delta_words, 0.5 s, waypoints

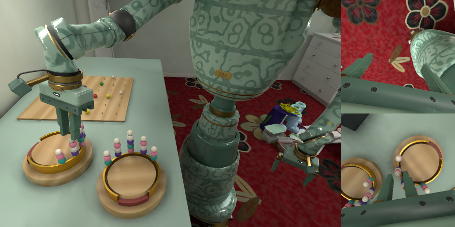R -220 328 359, -7 99 -15, -92 0 40, 23. L 541 627 505, 1 100 0, -85 1 53, 110. Base. Camera 1282, 5 57 82, 100 -8 0

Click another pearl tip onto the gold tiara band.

R right 10 up 22 away 132 cw 8 L right 0 B500500500
